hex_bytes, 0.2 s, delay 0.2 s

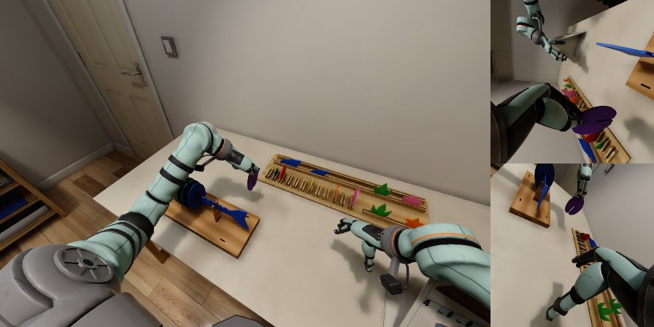R 238 481 205, 0 100 0, -35 0 94, 81, tips 13 -11 103, 18 88 105, 3 89 106. L -7 441 441, 30 86 41, -85 5 53, 1, tips 13 -31 105, 18 -44 106, 4 -45 106. Base. Head 30 37. Camera 1394, -4 67 74, 100 5 0

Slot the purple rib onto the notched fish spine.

80080080080080080000080080080080080080080080080091A96A686800800800FE1800800800800800800800800800800800800800800
